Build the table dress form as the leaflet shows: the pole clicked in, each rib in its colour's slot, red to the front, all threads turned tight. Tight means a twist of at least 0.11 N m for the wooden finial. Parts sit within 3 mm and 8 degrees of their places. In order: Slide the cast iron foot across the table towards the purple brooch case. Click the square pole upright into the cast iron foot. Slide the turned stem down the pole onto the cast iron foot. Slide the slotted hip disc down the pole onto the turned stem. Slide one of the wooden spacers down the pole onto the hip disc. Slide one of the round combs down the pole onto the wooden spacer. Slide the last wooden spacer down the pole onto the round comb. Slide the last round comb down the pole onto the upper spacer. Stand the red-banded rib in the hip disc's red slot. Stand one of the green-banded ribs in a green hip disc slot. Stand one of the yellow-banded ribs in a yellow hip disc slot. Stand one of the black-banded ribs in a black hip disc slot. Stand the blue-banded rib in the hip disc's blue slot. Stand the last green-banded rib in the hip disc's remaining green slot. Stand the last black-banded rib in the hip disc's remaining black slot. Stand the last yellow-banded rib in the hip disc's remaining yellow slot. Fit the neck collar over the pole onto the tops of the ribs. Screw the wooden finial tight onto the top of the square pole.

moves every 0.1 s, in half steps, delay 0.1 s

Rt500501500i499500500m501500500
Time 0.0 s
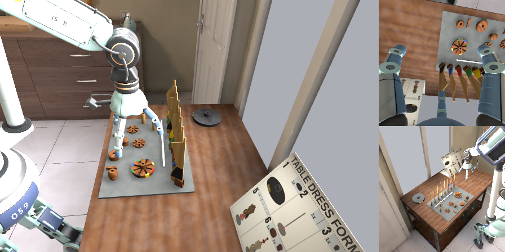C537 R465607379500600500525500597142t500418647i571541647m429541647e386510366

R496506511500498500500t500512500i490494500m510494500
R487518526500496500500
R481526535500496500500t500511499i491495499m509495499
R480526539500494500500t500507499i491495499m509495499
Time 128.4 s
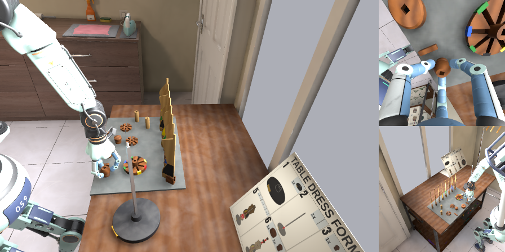C537 R431667397500600500571500430032t500476646i521512646m479512647e396526383

Ri494497498
hold
hold
R500462500
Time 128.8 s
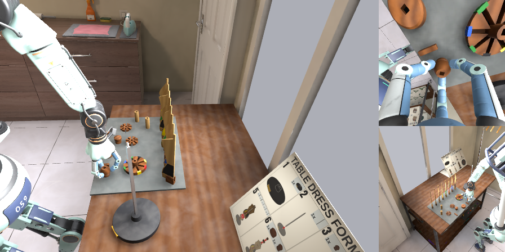C537 R431667397500600500571500430032t500477646i521512646m479512646e397526383

R503422496
R511406484500504500500
R524404472500510500500
R531404465500512500500
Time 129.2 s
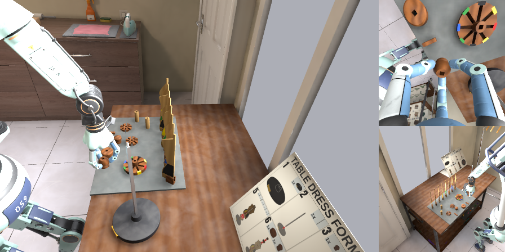C537 R433651395500600500569500428032t500477646i521512646m479512646e386520379

R532406462500514500500
R532406460498514502500
R534404460498514502500
R534406462500512500500
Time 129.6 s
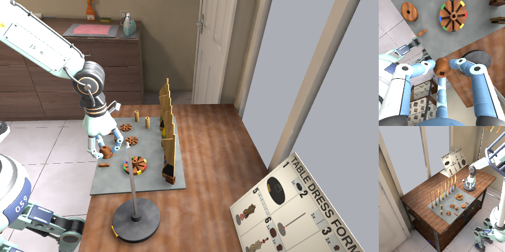C537 R441627386500600500561500421032t500477646i521512646m479512646e371514372

R532408462500512500500
R532408462498514502500
R534408462498514502500
R534408462498512500500
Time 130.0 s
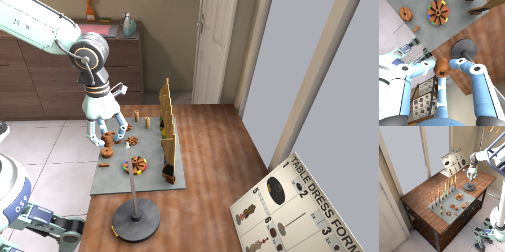C537 R448606377500600500553500415032t500477646i521512646m479512646e367513371

R534406460500512500500
R534408460500514502500
R537414456498514502500
R548434444498514500500t500505499m506495497
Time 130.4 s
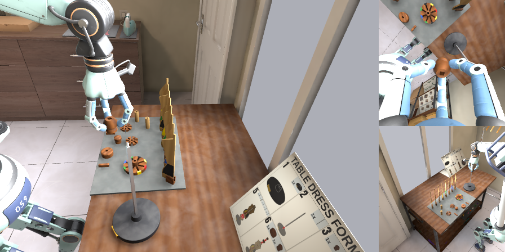C537 R455585368500600500544500410032t500477646i521512646m479512646e369513371

R556458432500514500500
R559490430500514500500
R552516441498510500500
R529518465
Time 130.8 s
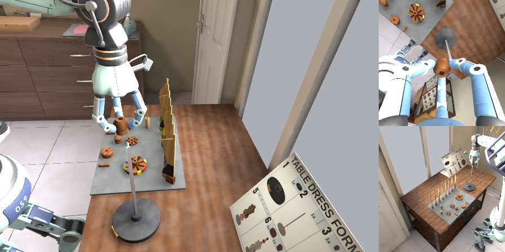C537 R466581356500600501536501407032t500476647i521512646m479512646e378516369

R511508488498502500500
hold
hold
R500510500502496502500
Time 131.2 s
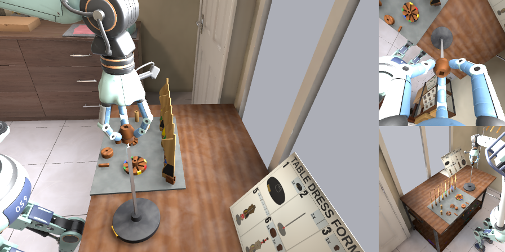C537 R468582353500600500535500406032t500476647i521512646m479512646e383518367

R498518500504490503500
R498520498
R500518498
R500518500
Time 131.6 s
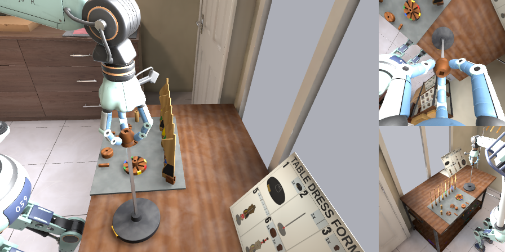C537 R468586353499600501539502408032t500476647i521512646m479512646e384518367

R500518500
R500516500
R500516500
R500510500
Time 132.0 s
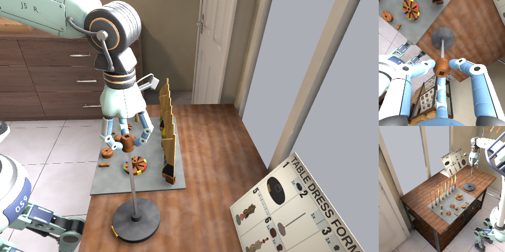C537 R468589353499600501539502408032t500476647i521512646m479512646e384518367

hold
hold
R500520502491500496500
R499540504481500492500t500504498i496497499m505497498
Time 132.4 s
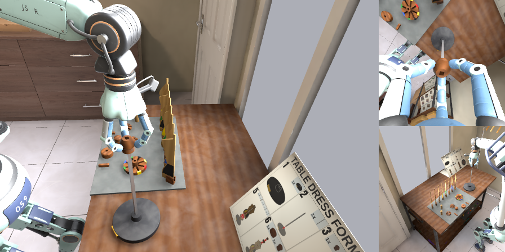C537 R468592353500600499539499408032t500476647i521512646m479511646e383518368

R498542508472500488500
R497536505468500488500i497497499
R496534507466500487500t500503499m505497498
R496532507466500485500
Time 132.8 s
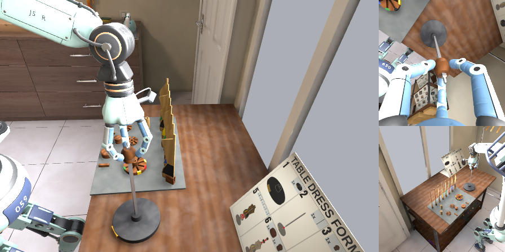C537 R468600353507598479538478410032t500477646i521513647m479512646e380517370

R498530508466500485500i496498498m504496498
R498534508468500488500
R499554506479500492500t500501500
R499576504491500496500
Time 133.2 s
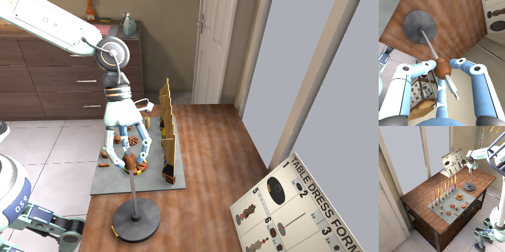C537 R468609354517588456534453419032t500479645i521513646m478513647e379517373

R500594502m505497498
R498604502
R498608502
R498610502
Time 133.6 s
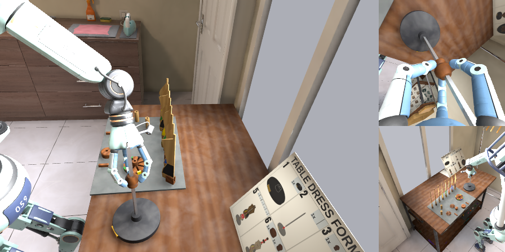C537 R468627354517587455534452419032t500479646i521513646m478514647e387520374

R500608502
R498608502
R498596500
R498582500
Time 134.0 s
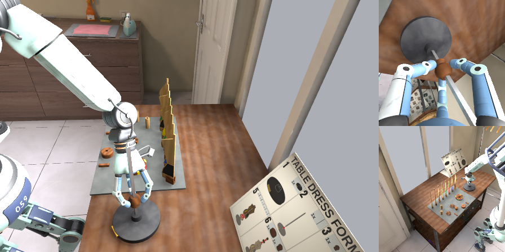C537 R468651354517587455534452419033t500479646i522513646m478514647e400528376

R498554502
R498532502
R500514500
hold
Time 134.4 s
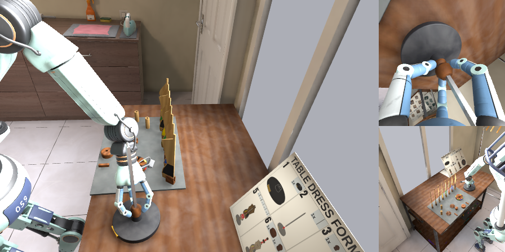C537 R468661354518588455534452419033t500479646i522514646m478513646e408534377

hold
Ri497497499m504497499
Ri499499500m501499500
Rt500499500i501501500m499501500
Rt500496500i503502500m497502500
Rt500494500i504503500m496503500
Rt500492501i505503500m495503500
Rt500493501i503501500m497502500
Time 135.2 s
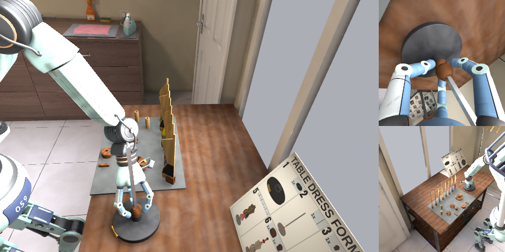C537 R468661354517588455534452419041t500474646i526515647m474515647e408534376

hold
hold
hold
R496468509
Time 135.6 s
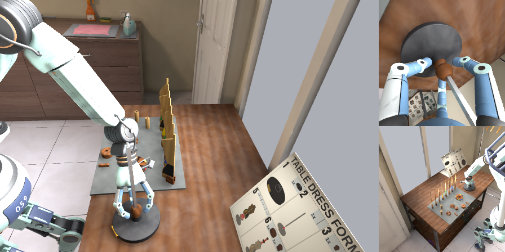C537 R468661354517588455534452419048t500469647i528516647m472516647e408534376

R491440523500498500500t500505500i496497500m505497500
R482448549502494502500
R475472575503488507500t500505500i496498500
R479492584507472518500t500501500
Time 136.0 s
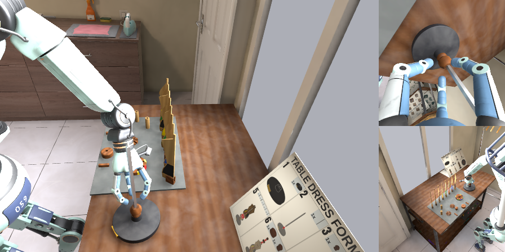C537 R464651364518588457539453421039t500473647i524514647m476514647e400528379

R486506579513454527500t500504499i495498499m505497499
R491510576517446530500t500501500i498499500m502499500
R491510576517444530500t500504499i496498499m504497499
R491512576517442526500t500500501i500500501m499500500
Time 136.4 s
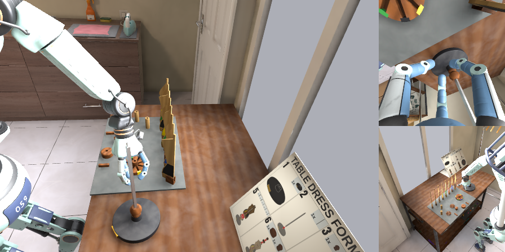C537 R461653381512595471573472438033t500476646i521513646m479512646e399528382

R491512578520440524500
R491512576522440523500
R491512576523440519500t500499500
R492512574522442514500
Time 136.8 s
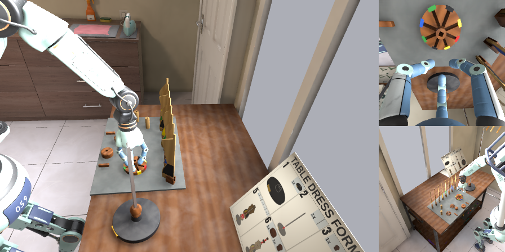C537 R459655396506599487595491470034t500475647i522513647m478512646e400529384

R492512570520446512500
R496508542515466509500
R499504514
R502500500502498500500
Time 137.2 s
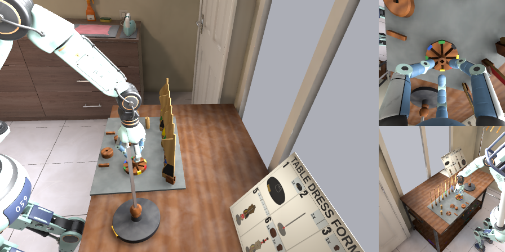C537 R457657409500600500600500500034t500475647i522513647m478512646e402531386

hold
R500504500
R500520502
R500536502
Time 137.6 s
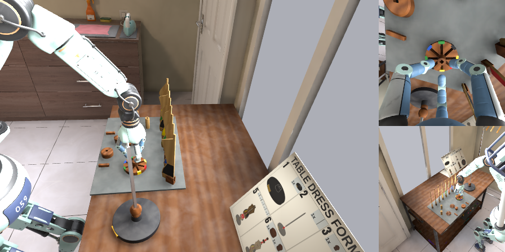C537 R457659409500600500600500500034t500475647i522513647m478512646e403532387

R500540502
R500534500
R498520500
hold
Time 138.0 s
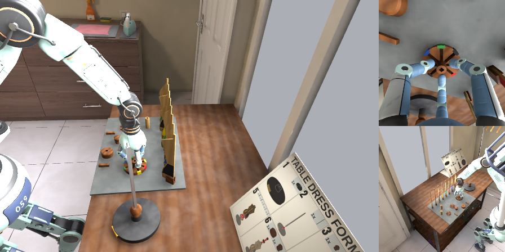C537 R457666409500600500600500500034t500475647i522513647m478512646e407535388

R500500500
hold
Rt500506499i495497499m504498500
Rt500506499
Rt500505500i495497500m504498500
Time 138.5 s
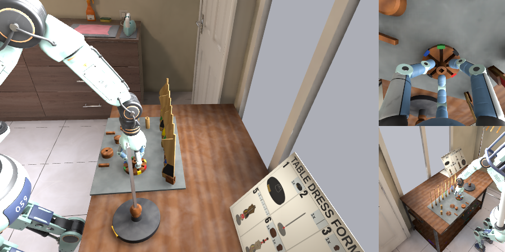C537 R457666409500600500600500500028t500479646i519511647m481511646e407535388

Rt500504500i496497500m504498500
Rt500504500i496497500m504498500
Rt500505500i495497500m504498500
Rt500499500i495497500m504498500
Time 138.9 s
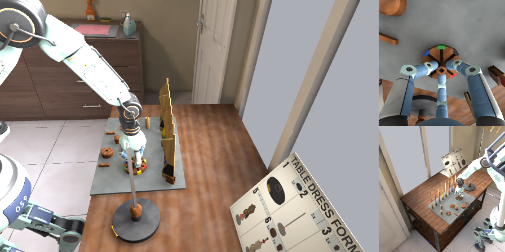C537 R457666409500600500600500500018t500483647i514508648m484509647e407535388

Rt500501499i498499499m502499499
Rt500505498i494496496m506496497
Rt500507497i493496495m507496496
Rt500505498i495497497m505497497
Ri495497497
hold
Ri494497497m505496497
Rm506496497
R500494500i494496497
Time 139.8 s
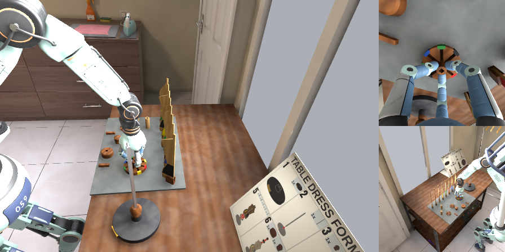C537 R457666409500600500600500500017t500484646i514508646m485509646e407535388

R500462500
R500428498500502500500t500505498
R503410486500522500500
R505404474500542500500i493496497m507496497
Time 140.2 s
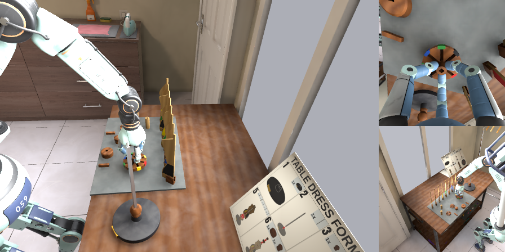C537 R457658409500600500600500500017t500483646i514508646m485509646e402531387

R507402467500554500500t500506497i493495496
R507404465500560502500
R507404465500562502500
R509404465500560502500
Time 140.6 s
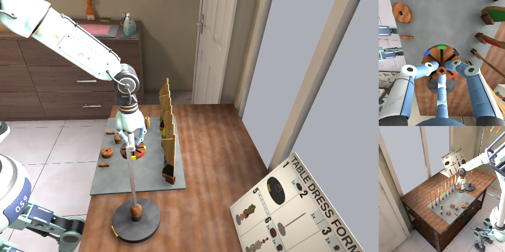C537 R458636402500600500593500462017t500484646i513508646m485509646e391523380

R507402465500562500500
R507404465500560500500
R507402465500560502500
R509404463500562502500
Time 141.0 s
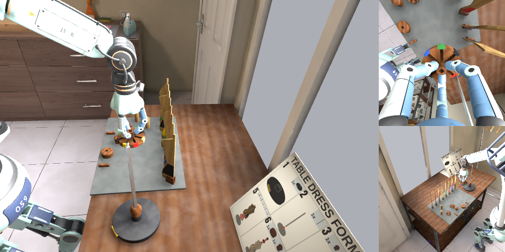C537 R460612393500600501561500421017t500484646i513507646m485509646e380517375

R509406463498562502500
R507404465498560502500
R507404463500560500500
R509410457500562500500
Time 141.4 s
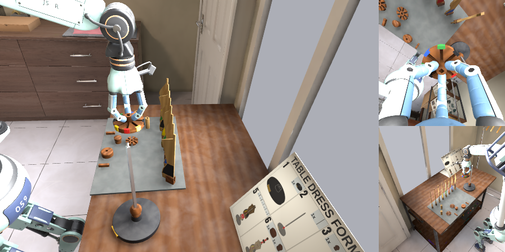C537 R462591385500600500519500402017t500484646i513507646m485509646e376515373

R512434439500562500500
R516462422500562502500
R519480406498562502500
R519494402498560500500m507495497
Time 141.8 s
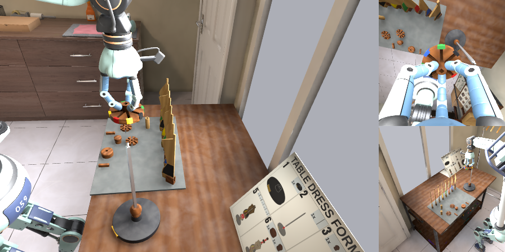C537 R464578371500600501471501404017t500484646i513507646m485509646e378516370

R517508414498552500500
R514518431498542500500
R508516459498524500500
hold
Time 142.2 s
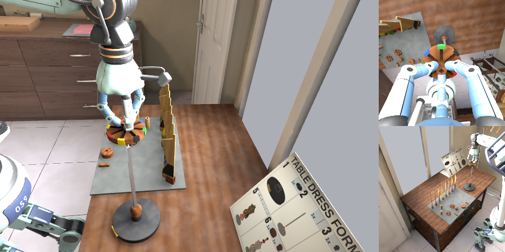C537 R468580353500600500439500421017t500484646i513507646m485508646e382518367

hold
R500498502500500500500
hold
R500502500
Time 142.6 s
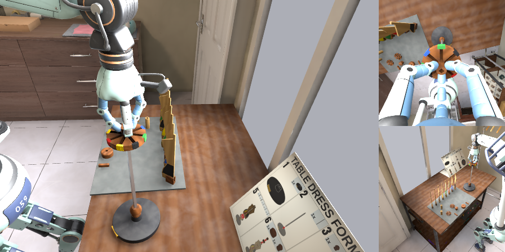C537 R468580353500600500438500421017t500484646i513507646m485508646e382518367

R500510500502498502500
R502518500501498504500
R502520498501500504500
R500518500
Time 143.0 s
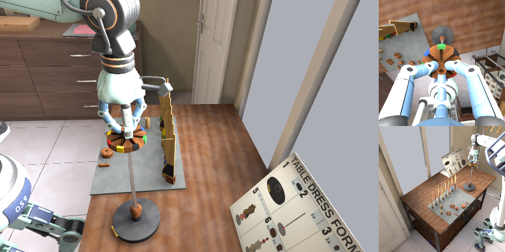C537 R468583353498600501439499421017t500484646i513507646m485508646e384519367

R498516500
R500516500
R500516500
R500516500
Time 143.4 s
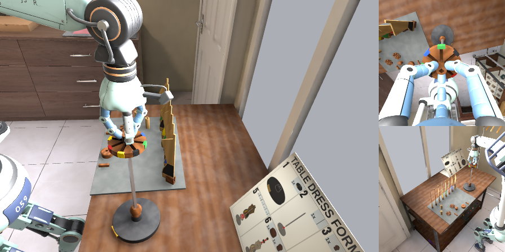C537 R468586353497600501439499421017t500484646i513507646m485508646e384519367

R500510500
Rm508495496
hold
hold
R502522500495500505500t500505498i495497497m506495496
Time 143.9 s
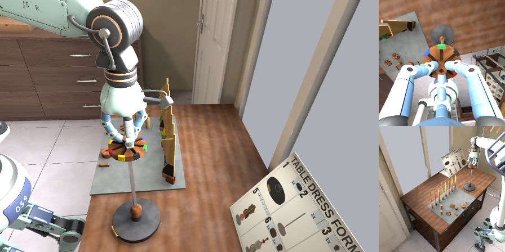C537 R468588353498600501439499421017t500484646i513507646m485508646e384519367

R502544502486500511500t500504499i496497498m505496497
R505548505478498516500t500503499
R505540507473500521500m504497498
R505536507471500523500i496497499
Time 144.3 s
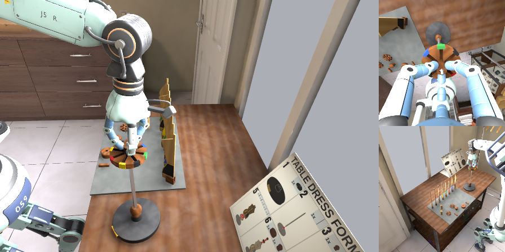C537 R468596353488599489440484422017t500484646i514508646m485509646e392522369

R505534507469500522500
R505532507469500522500t500502499i496497498
R505534505471500523500
R504552503481500515500t500501500
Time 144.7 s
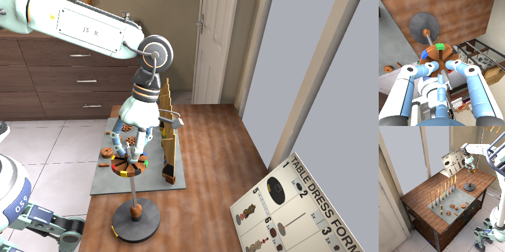C537 R469603354472590468445457428018t500485645i515508647m484509647e403530373

R502576500490500508500m506497497
R498596500t500499501
R500606500i494498497m506498497
R500608498
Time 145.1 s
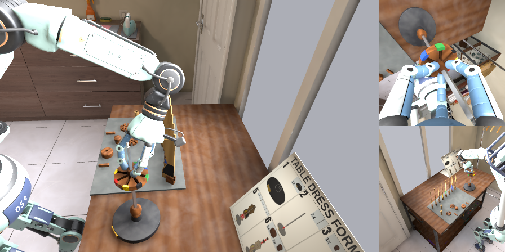C537 R469620354467586462447449432018t500485645i516507647m484509647e410536374

R498606498
R498596500
R498582498
R498556498i494500498
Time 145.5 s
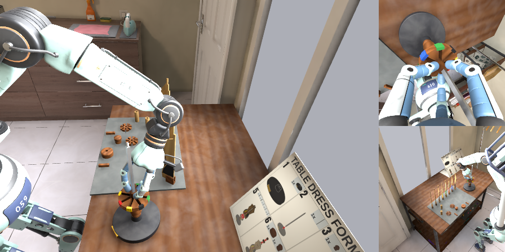C537 R469642354467586462447449432018t500485645i515507647m484509647e417543374

R498530500
R498510500
hold
hold
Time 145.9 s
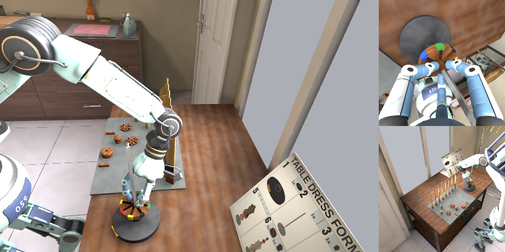C537 R469648354467586462447450432018t500485645i515508647m484509646e418545374

Ri497500499m503499499
R498502498i500499500m500499500
Rt500498500i502501500m498501500
Rt500495500i503502500m496502500
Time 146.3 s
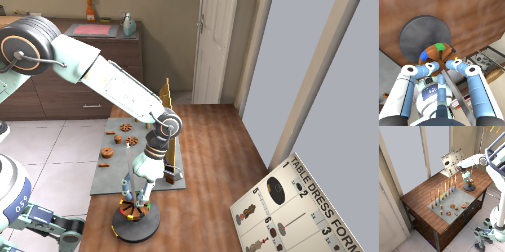C537 R469648354467586462447450432019t500485645i517508647m483510647e418544374

Rt500492501i505504500m495503500
Rt500490502i504503500m497502500
Rt500489503
Rt500488504
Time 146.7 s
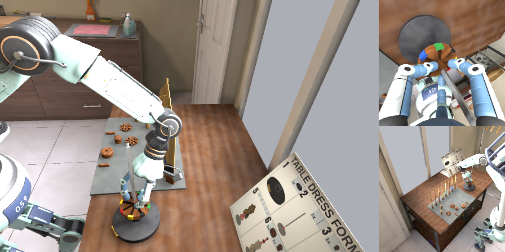C537 R469648353467586462447450432028t500482644i521511647m479512647e418544374

Rt500488504
Rt500487504
Rt500486504
Rt500485505
Rt500485505
Rt500484505
Rt500484505
Rt500483505
hold
Rt500482506
Rt500482506
Rt500481506
